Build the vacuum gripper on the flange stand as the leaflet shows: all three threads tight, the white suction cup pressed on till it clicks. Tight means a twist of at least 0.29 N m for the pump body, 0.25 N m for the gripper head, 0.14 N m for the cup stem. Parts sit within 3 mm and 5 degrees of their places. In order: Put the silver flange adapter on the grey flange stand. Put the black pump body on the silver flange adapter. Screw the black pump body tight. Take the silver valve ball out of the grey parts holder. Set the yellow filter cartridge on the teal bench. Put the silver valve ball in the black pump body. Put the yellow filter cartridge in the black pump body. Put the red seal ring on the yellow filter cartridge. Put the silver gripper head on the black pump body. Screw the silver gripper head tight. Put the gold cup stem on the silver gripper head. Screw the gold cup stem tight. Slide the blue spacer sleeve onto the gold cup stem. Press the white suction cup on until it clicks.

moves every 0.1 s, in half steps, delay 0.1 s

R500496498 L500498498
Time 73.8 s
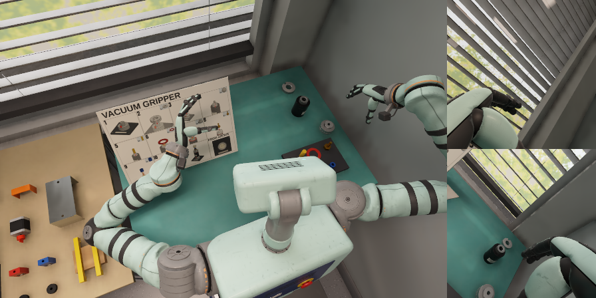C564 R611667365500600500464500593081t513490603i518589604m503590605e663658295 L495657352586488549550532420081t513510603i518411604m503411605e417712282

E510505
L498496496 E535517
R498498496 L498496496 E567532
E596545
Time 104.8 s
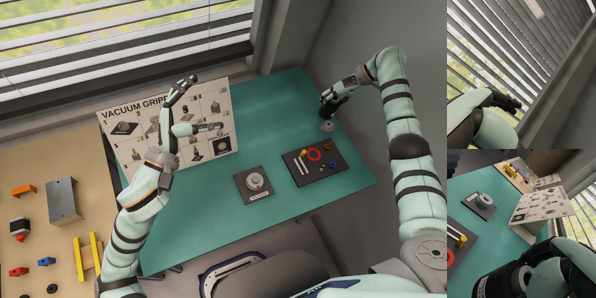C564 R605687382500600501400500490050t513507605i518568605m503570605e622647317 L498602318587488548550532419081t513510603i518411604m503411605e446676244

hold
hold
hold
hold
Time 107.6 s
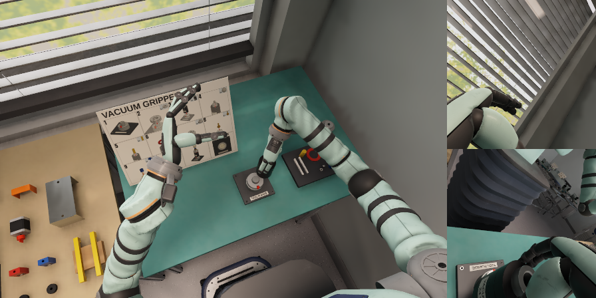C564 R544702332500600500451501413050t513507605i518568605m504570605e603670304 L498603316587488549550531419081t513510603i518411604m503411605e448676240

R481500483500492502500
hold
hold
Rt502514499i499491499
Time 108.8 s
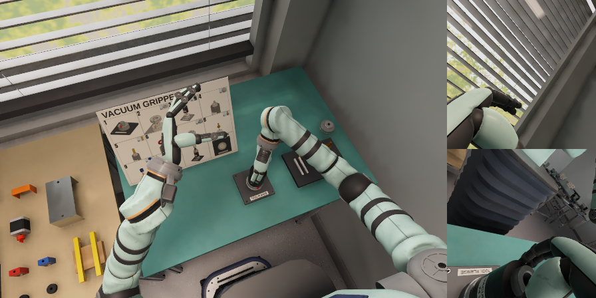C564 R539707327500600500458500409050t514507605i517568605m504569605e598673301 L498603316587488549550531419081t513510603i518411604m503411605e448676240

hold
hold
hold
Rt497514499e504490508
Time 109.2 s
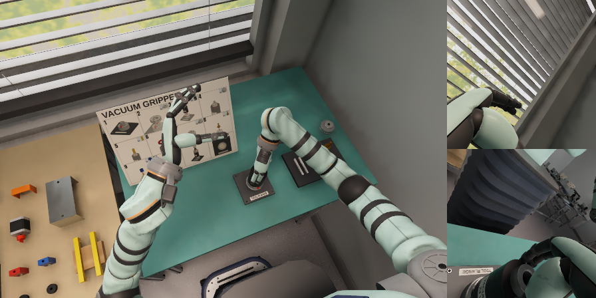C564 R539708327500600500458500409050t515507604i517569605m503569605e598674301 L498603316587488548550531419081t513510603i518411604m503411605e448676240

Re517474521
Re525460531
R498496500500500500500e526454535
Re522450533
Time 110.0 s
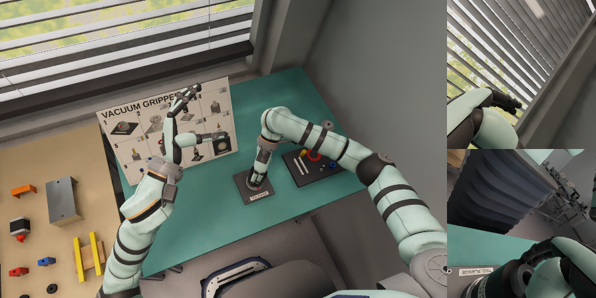C564 R539708327501600500456500410050t514507604i517569605m503569605e607659311 L498603316587488549550531419081t513510603i518411604m503411605e448676240

R498498500500576500500
R500498502500594500500t497514499i500491499m501495500
R500498502502602502500
R500498502502604502500
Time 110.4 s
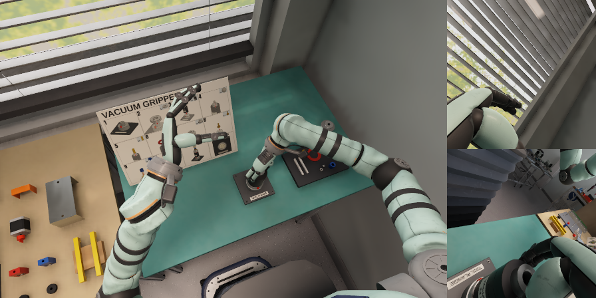C564 R539708327501600499417501445050t513507604i518569605m504570605e619661307 L498603316587488548550532419081t513510603i518411604m503411605e448676240

R502498502500602502500e551516470
R502498502500602500500
R502498502500602500500e513534471
R504498502502602500500t500513499i498490499
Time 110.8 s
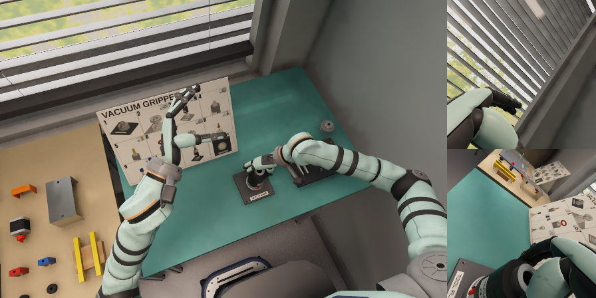C564 R538708327501600499402501520050t512507604i519569605m505571605e630664301 L498603316587488548550531419081t513510603i518411604m503411605e448676240

R504498502502602500500
R504498502502602500500e448562466
R506498502502602500500
R506498500502602500500
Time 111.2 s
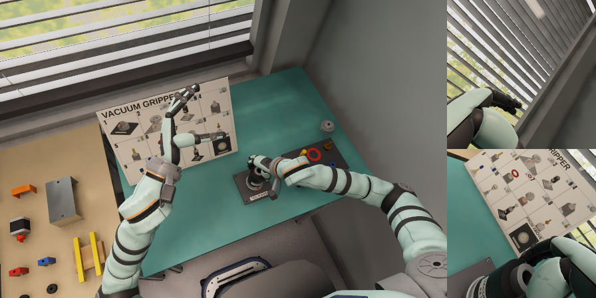C564 R538708328500600499445501583050t513508604i518569605m505571605e623676294 L498603316587488549550531419081t513510603i518411604m503411605e448676240

R506498500502602498500
R506498498500602498500
R506498498500602498500e360544414
R506498498502596496500
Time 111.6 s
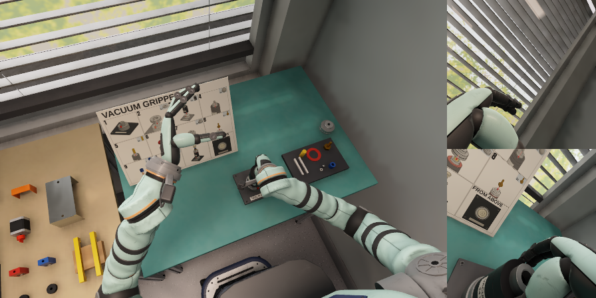C564 R538708328498600499521501598050t514507604i518569605m505570605e600691280 L498604316587488549550531419081t513510603i518411604m503411605e448676240

R506498496502582496500e387498441
R506498494500556498500
R504498494500524500500
hold
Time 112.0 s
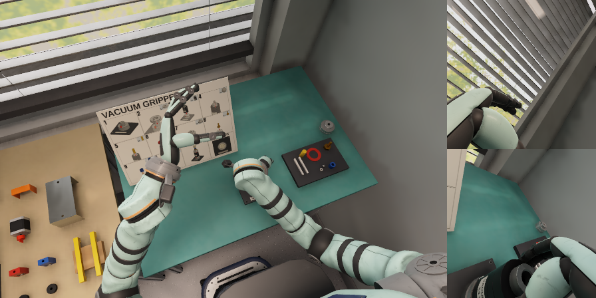C564 R539708328499600500573501568050t514506604i518568605m505569605e575692268 L497604316587488549550531419081t513510603i518411604m503411605e448676240

hold
R504498494
R504500494t498509500i499494500m500497500
R504500494500496500500t499501500i500499500m500499500
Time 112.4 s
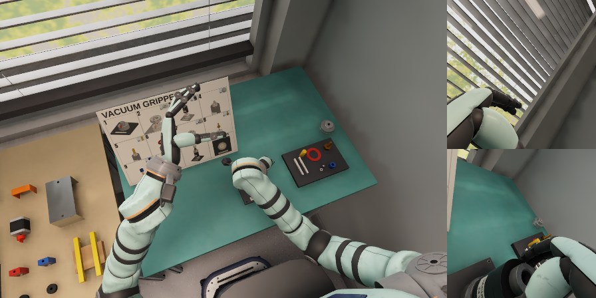C564 R539708328500600500575500567050t514507604i518569605m505569605e574692267 L498604316587488548550531419081t513510603i518411604m503411605e448676240

R504498494500488500500t500499500i500501500m500501500
R504498496498472500500t499498500i500501500m500501500
R502500498498450500500t499498500i499501500m500502500
R500498502500426502500t499497500i499502500m500503500
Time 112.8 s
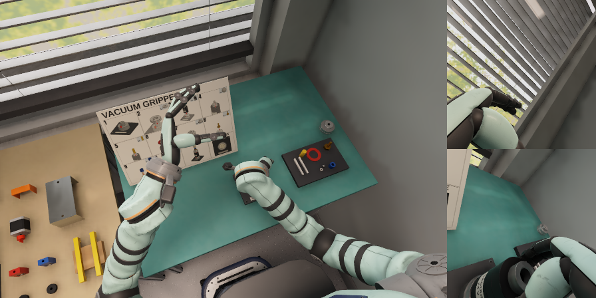C564 R539708328500600500563500577054t515505605i519572605m505571606e578693268 L498603316587488548550531419081t513510603i518411604m503411605e448676240

R500498502498408502500t500497500i500503500m500504500
R502498500498400500500t500498500i500503500
R502498498498398500500t499500500
R502498496496398500500m499501500
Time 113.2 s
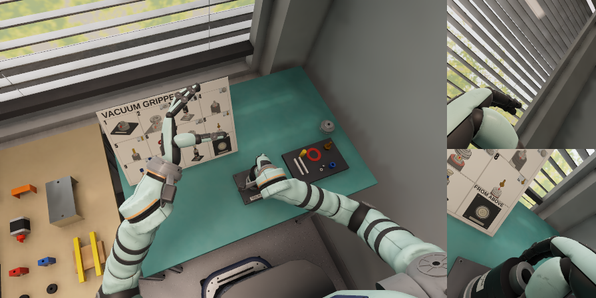C564 R539708328501600501499499600060t514502605i518575605m505575606e605688286 L498603316587488548550531419081t513510603i518411604m503411605e448676240

R500496496496400502500
R500494498496400502500
R500494498498398502500
R500494498498398504500
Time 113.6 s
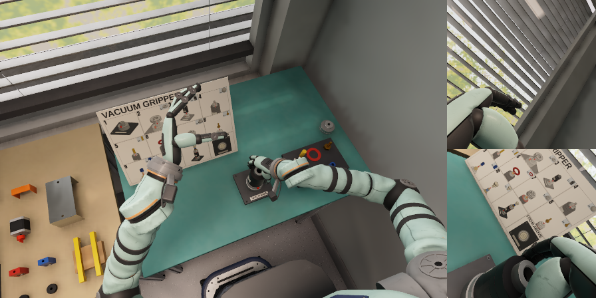C564 R539708327502600500430501571060t513503605i518575605m504575606e626672297 L498603316587488548550531419081t513510603i518411604m503411605e448676240

R500496500496400504500
R500494502498402502500e495458528
R500494500498402502500
R500494498498400502500
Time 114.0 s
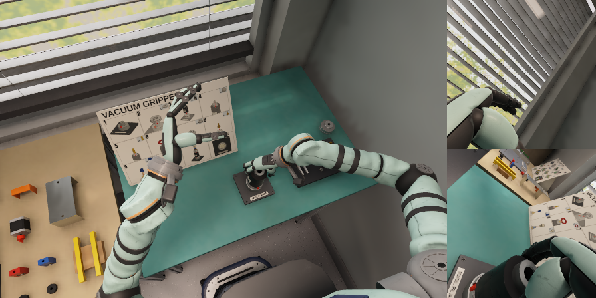C564 R539709327502600500400502502060t513503605i518575605m504575606e630660303 L498603316587488549550531419081t513510603i518411604m503411605e448676240

R498494498498400502500
R498494498498400502500
R498494498498400502500
R498494498500400500500
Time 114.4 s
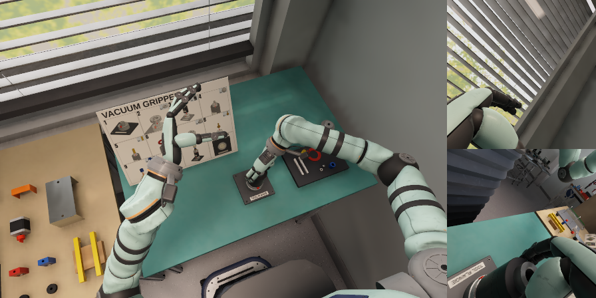C564 R539709327501600500426500432060t513503605i518575605m504576606e619657309 L498603316587488549550531419081t513510603i518411604m503411605e448676240

R498494498500400500500
R500494498500400500500
R500494498500404500500
R498496498500418500500
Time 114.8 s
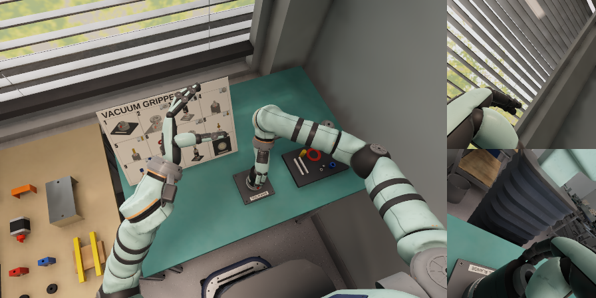C564 R539708327500600500494500400060t513503605i518575605m504576606e601653314 L498603316587488549550531419081t513510603i518411604m503411605e448676240

R500496498502440500500
R500496498502470500500
hold
R502496498
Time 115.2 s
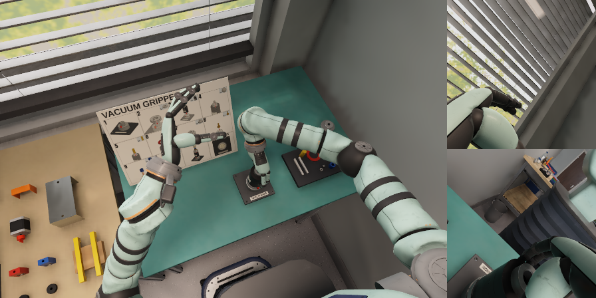C564 R539708327500600500530500405060t513503605i518575605m504576606e591651314 L498603316587488548550531419081t513510603i518411604m503411605e448676240

hold
Rt500504500i500495500m500496500
Rt500505500m500495500
Ri500495500m500495500
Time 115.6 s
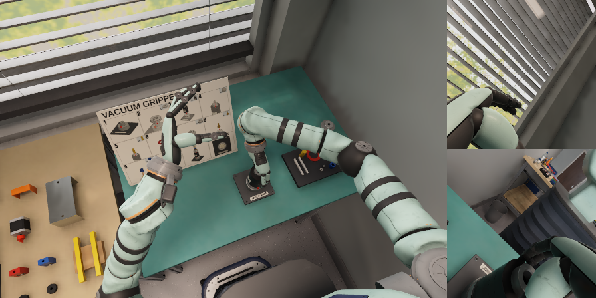C564 R539708327500600500530500405057t513504605i518573605m504574606e591651314 L498603316587488549550531419081t513510603i518411604m503411605e448676240

Rt499500500i500495500m500495500
Ri500495500m500495500
Rt500502500i500499500m500499500
Rt500508500i499497500m500499499
